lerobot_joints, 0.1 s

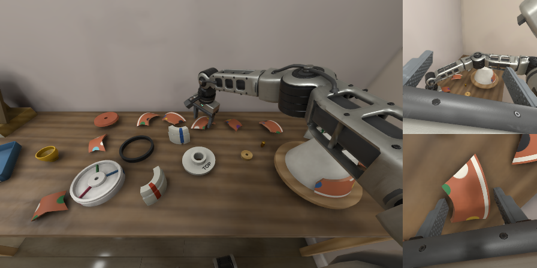R joints 89 12 -106 47 -81 67 -96, 619 -107 29, 15 8 -99, 75 65 16, 72. L joints 71 39 0 116 -65 78 -8, 320 135 519, 18 -98 -7, -96 -16 -24, 110. Torso joints 416. Base. Head -10 44. Camera 121 -14 433, 71 -13 -69, -17 -98 0
{"right_j1.pos": 88.5, "right_j2.pos": 12.0, "right_j3.pos": -106.1, "right_j4.pos": 47.2, "right_j5.pos": -80.9, "right_j6.pos": 67.4, "right_j7.pos": -96.1, "right_grip.pos": 65, "left_j1.pos": 71.2, "left_j2.pos": 38.5, "left_j3.pos": -0.1, "left_j4.pos": 116.3, "left_j5.pos": -65.0, "left_j6.pos": 78.5, "left_j7.pos": -8.5, "left_grip.pos": 100, "t1.pos": 416.0, "forward.pos": 0.0, "left.pos": 0.0, "turn_left.pos": 0.0, "pan.pos": -10.0, "tilt.pos": 44.0}

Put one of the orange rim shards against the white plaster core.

{"right_j1.pos": 88.5, "right_j2.pos": 12.0, "right_j3.pos": -106.1, "right_j4.pos": 47.2, "right_j5.pos": -80.9, "right_j6.pos": 67.4, "right_j7.pos": -96.1, "right_grip.pos": 62, "left_j1.pos": 71.2, "left_j2.pos": 38.5, "left_j3.pos": -0.1, "left_j4.pos": 116.3, "left_j5.pos": -65.0, "left_j6.pos": 78.5, "left_j7.pos": -8.5, "left_grip.pos": 100, "t1.pos": 416.0, "forward.pos": -0.2, "left.pos": 0.1, "turn_left.pos": 0.0, "pan.pos": -10.0, "tilt.pos": 43.9}
